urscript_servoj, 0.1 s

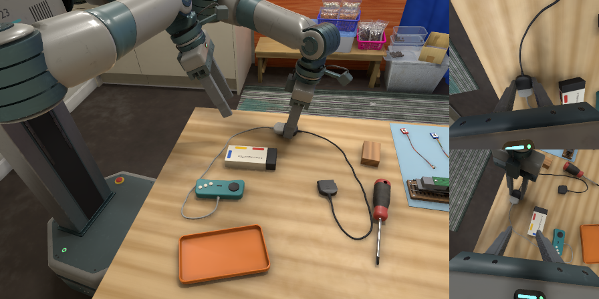R joints 96 16 -95 106 -106 80 -105, 619 38 146, 34 11 -93, 30 -96 0, 66. L joints 83 7 -92 34 94 -92 29, 764 135 18, -19 -1 -98, 4 -100 0, 42. Torso joints 655. Camera 863 -540 563, -31 67 -67, 94 34 -9
servoj([1.6787, 0.2770, -1.6501, 1.8483, -1.8460, 1.3892, -1.8312]) # right
rq_move(124) # right
servoj([1.4513, 0.1263, -1.6001, 0.5980, 1.6330, -1.6113, 0.5103]) # left
rq_move(172) # left
set_torso([0.655])

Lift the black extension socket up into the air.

servoj([1.6776, 0.2599, -1.6495, 1.8258, -1.8449, 1.3881, -1.8367]) # right
servoj([1.4759, 0.1508, -1.5869, 0.6588, 1.6397, -1.6369, 0.5692]) # left
rq_move(199) # left
